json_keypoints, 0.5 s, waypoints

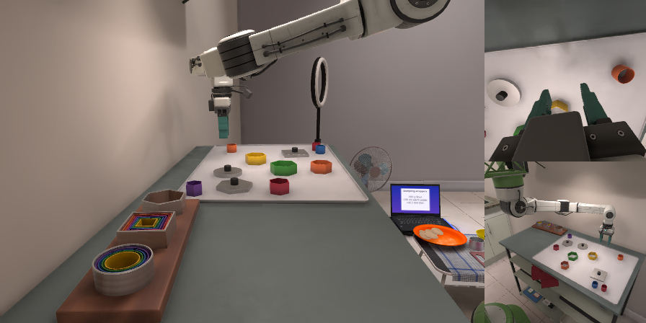R 847 -262 99, -1 0 -100, 27 -96 0, 52. Base. Camera 446 818 289, 29 -92 -25, -96 -29 -3
{"arm": {"points": [847.9, -261.7, 219.0, 837.3, -227.0, 99.1, 857.0, -296.1, 98.9]}, "base": [0.0, 0.0, 0.000]}

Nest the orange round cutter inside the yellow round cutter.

{"arm": {"points": [865.2, -376.2, 205.1, 855.2, -341.9, 85.1, 875.1, -410.9, 85.2]}, "base": [0.0, -0.1, 0.000]}
